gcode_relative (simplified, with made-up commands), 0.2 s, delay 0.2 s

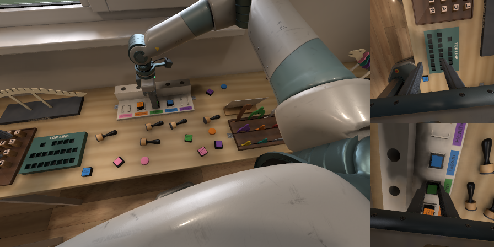R 574 -44 31, 1 -1 -100, -98 21 -1, 32. L 442 401 186, 0 -1 -100, 98 -17 0, 50. Base. Camera 119 -22 547, 49 -19 -85, -35 -94 0

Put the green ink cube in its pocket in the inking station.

T1 G91 G1 X-0.1 Y0.0 Z-0.4 A0.0 B0.0 C0.0 S50.1
